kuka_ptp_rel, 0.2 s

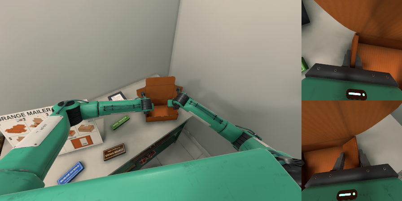R joints 26 40 -41 111 26 -80 49, 596 -252 50, 51 -2 -86, -6 -100 -2, 42. L joints 68 12 -99 90 37 -74 86, 608 -44 25, 50 -1 -87, -6 -100 -2, 9. Torso joints 745. Base. Head -9 49. Camera 128 -12 674, 65 -10 -75, -15 -99 0

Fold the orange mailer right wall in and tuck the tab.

R: PTP_REL {A1 0.04, A2 0.21, A3 -0.72, A4 -0.44, A5 -1.40, A6 -0.57, A7 -0.40}
R: GRIP(32.6)
L: GRIP(0.0)
SET_base({forward 0.0, left -0.1, turn_left -0.05})
